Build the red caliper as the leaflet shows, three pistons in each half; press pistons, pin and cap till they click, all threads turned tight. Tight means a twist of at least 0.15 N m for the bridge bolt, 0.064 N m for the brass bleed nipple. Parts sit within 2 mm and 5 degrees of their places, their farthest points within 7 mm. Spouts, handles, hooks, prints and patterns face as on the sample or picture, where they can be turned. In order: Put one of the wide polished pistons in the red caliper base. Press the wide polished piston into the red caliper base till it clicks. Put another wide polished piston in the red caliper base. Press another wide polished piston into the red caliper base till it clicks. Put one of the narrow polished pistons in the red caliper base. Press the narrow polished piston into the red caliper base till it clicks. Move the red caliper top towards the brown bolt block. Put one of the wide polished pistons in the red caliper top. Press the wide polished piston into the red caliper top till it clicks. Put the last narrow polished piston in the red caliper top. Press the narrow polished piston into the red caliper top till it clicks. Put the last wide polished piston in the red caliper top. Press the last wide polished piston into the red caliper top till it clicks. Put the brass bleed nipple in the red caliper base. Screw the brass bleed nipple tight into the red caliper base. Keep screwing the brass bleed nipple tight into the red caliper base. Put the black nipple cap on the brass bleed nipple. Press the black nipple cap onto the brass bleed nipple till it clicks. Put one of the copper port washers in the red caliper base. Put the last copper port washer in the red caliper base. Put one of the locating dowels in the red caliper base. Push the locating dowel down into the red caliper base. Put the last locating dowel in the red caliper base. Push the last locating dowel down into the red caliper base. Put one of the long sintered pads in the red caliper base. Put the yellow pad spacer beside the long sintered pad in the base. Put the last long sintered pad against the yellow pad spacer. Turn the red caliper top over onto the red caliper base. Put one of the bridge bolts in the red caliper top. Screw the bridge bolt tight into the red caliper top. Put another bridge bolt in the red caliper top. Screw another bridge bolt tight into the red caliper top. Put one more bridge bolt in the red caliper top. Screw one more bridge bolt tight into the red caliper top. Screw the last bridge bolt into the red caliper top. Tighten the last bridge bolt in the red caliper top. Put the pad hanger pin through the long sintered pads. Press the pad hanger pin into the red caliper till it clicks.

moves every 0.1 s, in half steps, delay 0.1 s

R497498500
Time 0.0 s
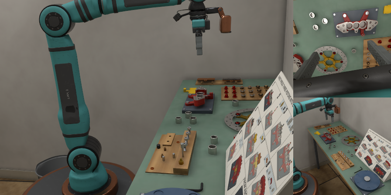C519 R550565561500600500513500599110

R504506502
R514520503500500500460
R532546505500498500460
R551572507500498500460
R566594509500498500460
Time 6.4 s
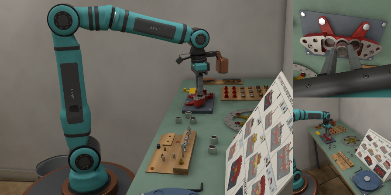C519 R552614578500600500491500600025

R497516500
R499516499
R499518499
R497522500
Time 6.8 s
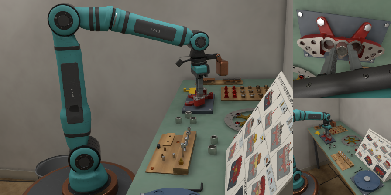C519 R552616578501600500491500600025

hold
R497504500
hold
hold
R499498499500500500510
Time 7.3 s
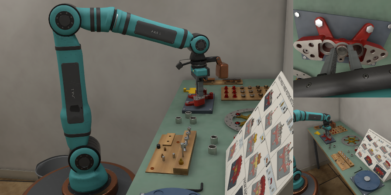C519 R552618578501600500491500600025

R499498499500500500508
hold
hold
R497494500
R497488500
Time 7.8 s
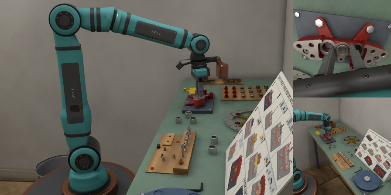C519 R552618578501600500491500600033

R497486500
hold
R500494500500500500479
hold
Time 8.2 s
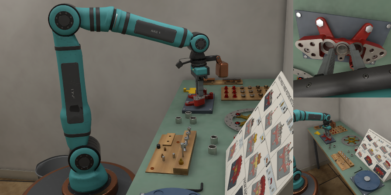C519 R552617578501600500491500600033

R500500500
R499508499
R499514499
R497520500
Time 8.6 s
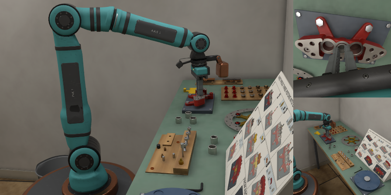C519 R552618578501600500491500600012

R497524500
R497530500
R499532499
R499532499500500503500
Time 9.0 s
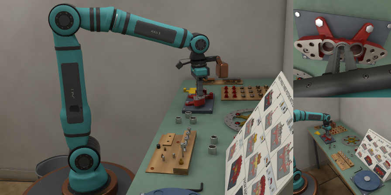C519 R552618578501600500491500600012

R497526500
R497516500
R497506500
R497496500
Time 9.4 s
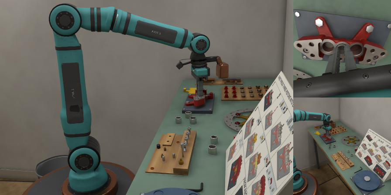C519 R552618578500600500491500600012

R497484500500500500525
R496470498
R491458479501494499500
R481458449500484500500
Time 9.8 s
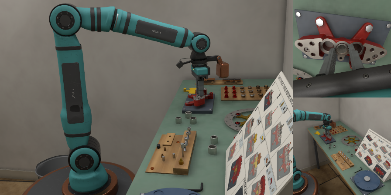C519 R552616578500600500491500600037

R471470414500474500500
R463486392500468500500
R459500379500464500500
R458508375500464500500
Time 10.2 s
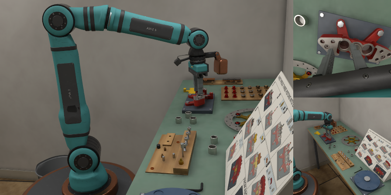C519 R547611564500600501476499597037

R459510373499462499500
R459510373499462499500
R459512376497464500500
R460518383497466500500
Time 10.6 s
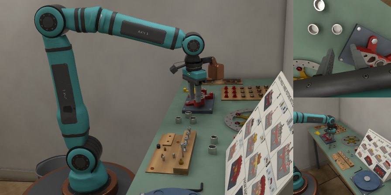C519 R540613543500600501455499589037

R468528406499472501500
R479536440499482501500
R491532473
R496520493
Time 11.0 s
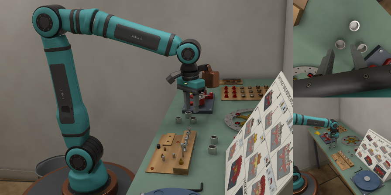C519 R535618528500600501442499582037

hold
hold
hold
hold
